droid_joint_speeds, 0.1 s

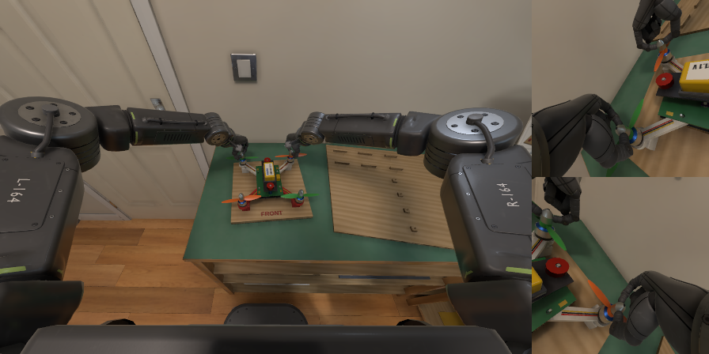R joints 96 27 -117 79 70 -39 50, 648 -99 92, 0 0 -100, 95 30 0, 6, tips 13 26 90, 16 50 91, 6 38 52, -8 36 47, -18 35 42. L joints 100 27 -123 81 80 -32 38, 635 94 91, -1 1 -100, -89 45 1, 5, tips 15 -26 91, 15 -50 92, 5 -37 53, -8 -35 47, -18 -35 43. Torso joints 759. Base. Head 0 50. Camera 132 0 564, 64 0 -77, 0 -100 0

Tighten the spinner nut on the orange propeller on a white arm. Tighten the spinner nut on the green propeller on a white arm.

[0.00, 0.00, 0.00, 0.00, 0.00, 0.00, 0.00, 0.89, -0.005, -0.020, 0.000, 0.000, 0.013, 0.001, 0.000, 0.000, 0.000, 0.000, 0.000, 0.000, 0.000, 0.000, 0.000, -0.20, 0.09, 0.32, -0.19, 0.71, -0.10, -1.32, 1.00, 0.000, 0.000, 0.000, 0.000, 0.000, 0.000, 0.000, 0.000, 0.000, 0.000, 0.000, 0.000, 0.000, 0.000, 0.000, 0.000, 0.000, 0.000, 0.00, 0.00, 0.00]
